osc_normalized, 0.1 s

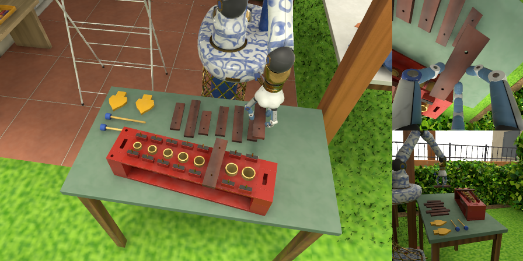R 443 155 166, 0 0 -100, 4 100 0, 42, tips 0 -36 147, 21 14 145, -21 15 145. Base. Camera 1091 16 901, -60 -9 -79, -15 99 0

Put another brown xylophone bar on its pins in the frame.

[0.099, -0.099, 0.049, 0.000, 0.000, 0.000, 0.62, 0.000, 0.000, 0.000, 0.000, 0.000, 0.000, 0.000, 0.000, 0.000, 0.000, 0.000, 0.000]
